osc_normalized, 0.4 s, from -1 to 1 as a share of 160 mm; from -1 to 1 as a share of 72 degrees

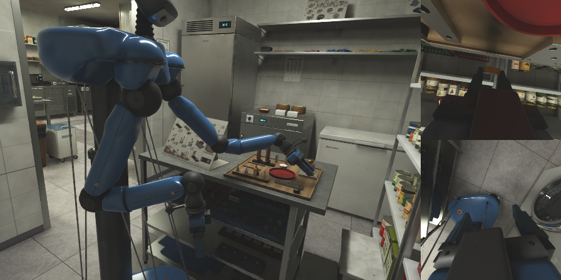R 269 -215 828, 15 0 -99, 8 -100 1, 94. L 794 228 938, 69 -41 -60, 52 85 1, 35. Base. Camera 290 -914 1383, -1 96 -26, 100 2 5

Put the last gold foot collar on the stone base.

[0.000, 0.000, 0.000, 0.000, 0.000, 0.000, -1.00, -0.059, 0.222, 0.510, 0.012, -0.017, -0.021, 0.99, 0.000, 0.000, 0.000]
